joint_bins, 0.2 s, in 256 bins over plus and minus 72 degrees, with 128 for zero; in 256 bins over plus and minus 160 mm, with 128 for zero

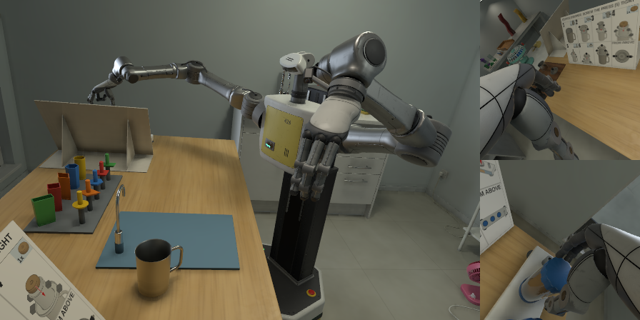R joints 83 93 -85 81 83 -57 39, 652 -696 169, -2 -1 -100, 88 -47 -1, 66, tips 12 10 134, 25 92 136, 7 92 135, -11 43 71. L joints 85 93 -52 92 81 -91 43, 609 570 366, 0 0 -100, -91 -42 0, 104, tips 9 10 133, 25 -112 135, 6 -113 135, -11 -113 131. Torso joints 625. Base. Camera 1035 897 601, -57 -72 -39, -81 58 10

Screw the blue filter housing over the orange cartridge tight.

124 125 137 112 160 128 68 163 128 128 128 128 128 128 128 128 128 128 128 128 128 128 128 128 128 128 128 255 128 128 128 128 128 128 128 128 128 128 128 128 128 128 128 128
